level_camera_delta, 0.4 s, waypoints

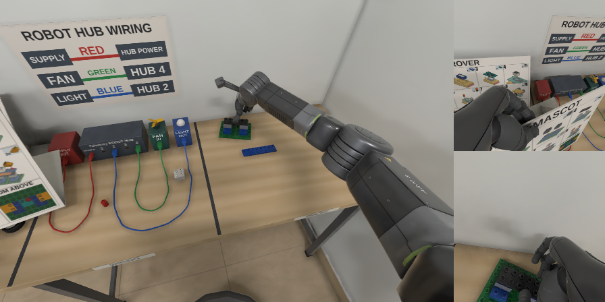R 39 495 634, -23 97 4, 15 -1 99, 28, tips 16 17 107, 17 77 107, 6 43 72, -10 40 62, -21 39 57. L -636 220 243, 65 76 -2, 30 -29 -91, 0, tips 16 -40 124, 21 -53 125, 5 -51 124, -12 -48 121, -28 -50 110. Base. Head -9 45. Camera 572, 1 74 67, 100 -1 0

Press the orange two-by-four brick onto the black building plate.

R501497500500500499501t500500500i500500500m500500501r500499503l500501502 L500500500500500500500t502463478i497525486m500508495r501507496l500499500 B501499500 E500500
